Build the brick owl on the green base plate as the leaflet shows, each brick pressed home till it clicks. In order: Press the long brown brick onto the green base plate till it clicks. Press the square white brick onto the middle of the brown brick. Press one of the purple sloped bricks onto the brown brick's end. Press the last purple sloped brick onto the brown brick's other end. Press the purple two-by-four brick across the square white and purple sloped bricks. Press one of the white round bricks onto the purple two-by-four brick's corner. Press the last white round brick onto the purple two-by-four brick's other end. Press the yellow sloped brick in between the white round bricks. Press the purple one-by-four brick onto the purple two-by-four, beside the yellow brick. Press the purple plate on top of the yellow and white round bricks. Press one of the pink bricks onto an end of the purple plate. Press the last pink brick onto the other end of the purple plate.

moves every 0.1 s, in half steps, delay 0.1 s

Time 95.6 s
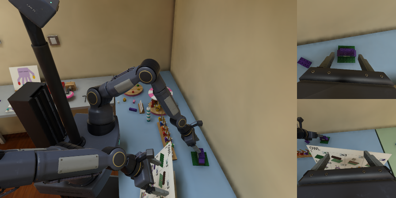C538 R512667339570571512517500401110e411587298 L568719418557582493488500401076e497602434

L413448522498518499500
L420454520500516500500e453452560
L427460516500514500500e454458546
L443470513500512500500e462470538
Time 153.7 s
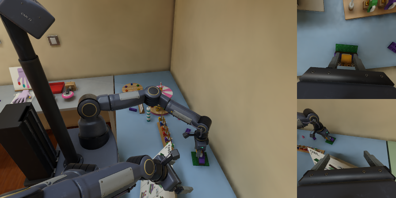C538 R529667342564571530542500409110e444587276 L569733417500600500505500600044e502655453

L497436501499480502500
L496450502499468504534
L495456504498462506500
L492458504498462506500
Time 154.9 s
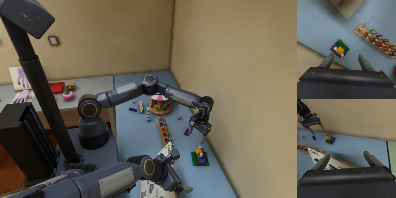C538 R529667342564571530542500409110e444587276 L564705421492599494436500577078e499642460

L474474521496462502500
L475478524495462504500
L474482526495460504500
L474484526495462504500
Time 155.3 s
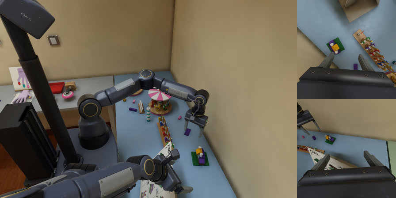C538 R529667342564571530542500409110e444587276 L559700426493599488417500556078e495638468

L471486526495462504500
L471490526494462501500
L471492529494462501500
L471492529494460501500
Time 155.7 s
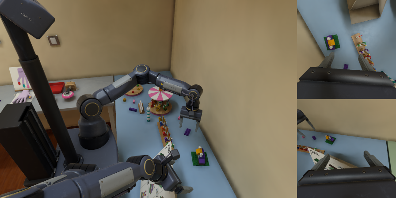C538 R529667342564571530542500409110e444587276 L553698431495598483405501531078e488635477

L471494529494460501500
L471496529494460501500
L472498527494462501500
L472498527494462501500
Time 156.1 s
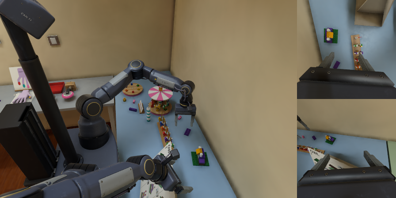C538 R529667342564571530542500409110e444587276 L548697437500598478400500502078e480632486

L472498527496462499500
L471498529494460498500
L472498527494462498500
L473498530494462498500e455490528
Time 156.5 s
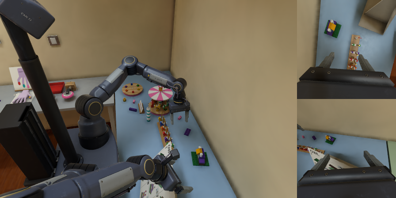C538 R529667342564571530542500409110e444587276 L542697443507597475404500474078e471628493

L473498530497462498500
L473498530497460498500
L471498529495462497500
L473500530495462497500
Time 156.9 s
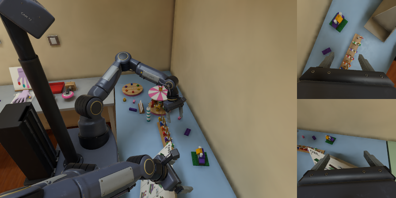C538 R529667342564571530542500409110e444586276 L537697449515596476415500448078e461625498

L473498530495462497500
L473498530495460497500
L473498530497460498500
L473498530498464496500
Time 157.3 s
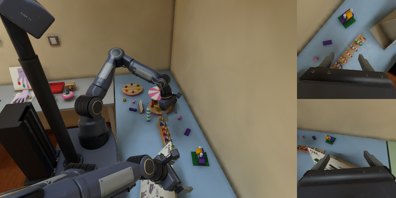C538 R529667342564571530542500409110e444586276 L532697456525594478433500426078e451619500

L483498518498478496500
hold
hold
hold
